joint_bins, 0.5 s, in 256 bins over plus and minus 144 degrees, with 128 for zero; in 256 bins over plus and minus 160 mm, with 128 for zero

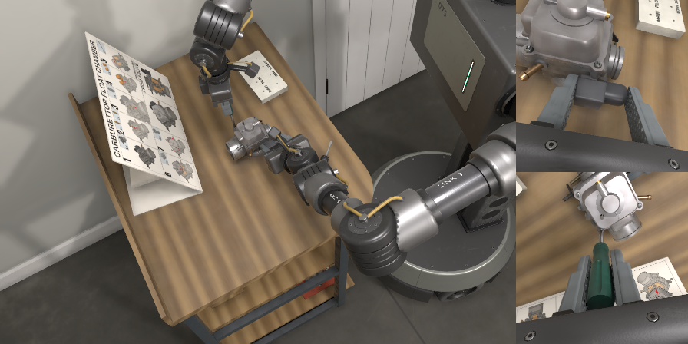R joints 111 11 -117 72 -75 27 156, 616 -152 959, 0 0 -100, 10 99 0, 20. L joints 85 17 -118 100 -6 -10 -94, 523 -86 834, 19 -79 -58, -97 -24 0, 50. Torso joints 672. Base. Camera 623 654 1989, -3 -50 -86, -96 26 -12

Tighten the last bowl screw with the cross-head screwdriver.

130 128 126 129 130 130 129 24 128 128 128 128 128 128 128 95 127 128 128 128
